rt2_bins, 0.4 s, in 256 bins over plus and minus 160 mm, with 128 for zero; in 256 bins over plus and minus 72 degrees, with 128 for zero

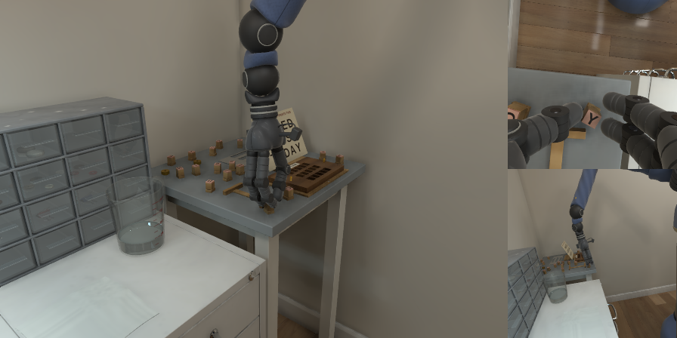R 127 -792 45, -3 17 -98, 85 53 7, 20, tips 0 -22 177, 15 20 178, -15 20 178. Base. Camera 445 -89 409, -34 -87 -36, -93 37 -1

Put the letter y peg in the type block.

0 128 128 121 128 128 128 220 128 128 128 128 128 128 128 128 128 128 128 128
